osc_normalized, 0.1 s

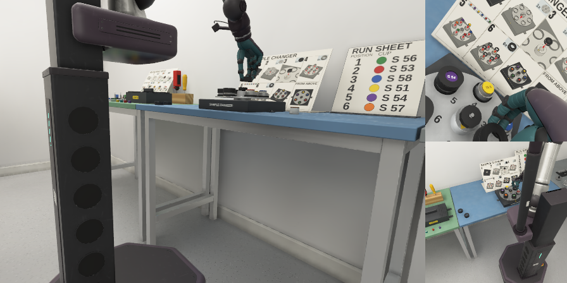R 470 -36 948, 0 0 -100, 98 18 0, 38, tips 15 20 124, 24 72 125, 7 73 126, -10 43 56, -22 42 51. Base. Camera -217 -698 861, 62 77 -17, 78 -62 3

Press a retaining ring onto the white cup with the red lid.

[-0.007, -0.036, -0.024, 0.000, 0.000, 0.000, 0.52, 0.000, 0.000, 0.000, 0.000, 0.000, 0.000, 0.000, 0.000, 0.000, 0.000, 0.000, 0.000, 0.000, 0.000, 0.000, 0.000, 0.000, 0.000]
